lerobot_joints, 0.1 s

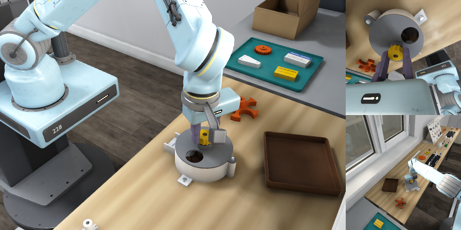R joints -32 49 -57 87 20 81 152, 624 -2 78, 0 1 -100, -46 -89 -1, 30. Torso joints 361. Camera 857 -409 518, -45 62 -64, 81 59 0
{"j1.pos": -31.9, "j2.pos": 48.7, "j3.pos": -56.8, "j4.pos": 86.8, "j5.pos": 20.0, "j6.pos": 80.9, "j7.pos": 152.0, "grip.pos": 42, "t1.pos": 361.4}

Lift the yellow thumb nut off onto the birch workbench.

{"j1.pos": -31.1, "j2.pos": 48.3, "j3.pos": -55.5, "j4.pos": 86.5, "j5.pos": 19.2, "j6.pos": 80.3, "j7.pos": 148.8, "grip.pos": 29, "t1.pos": 361.5}
